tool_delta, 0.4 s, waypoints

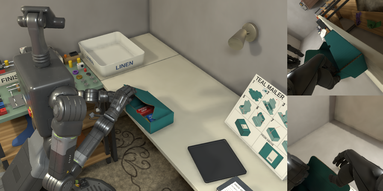R -89 935 1249, 59 33 74, 9 -93 34, 34, tips 15 22 124, 21 71 125, 4 71 125, -13 72 122, -28 74 109. L -81 1038 1384, 80 2 60, -60 -6 80, 0, tips 16 -32 124, 20 -44 123, 5 -45 124, -12 -49 120, -28 -49 110. Base. Camera 1894, -1 60 80, 100 2 0

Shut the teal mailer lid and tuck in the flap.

R506505536500502506501t500500500i500500500m500500500r500500500l500500500 L500500500t503475490i498515492m500505497r500501500l500500500 B500500500
